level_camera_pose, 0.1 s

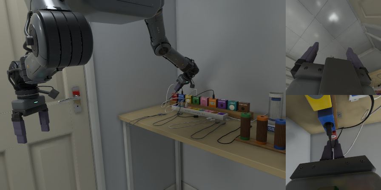R 241 247 1518, -44 72 54, -78 0 -63, 11. L -378 232 660, 0 100 0, 24 0 97, 94. Base. Camera 375, -1 18 98, 100 6 0
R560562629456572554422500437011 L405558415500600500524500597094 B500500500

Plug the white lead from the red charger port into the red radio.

R560562629456572554422500437000 L406558415
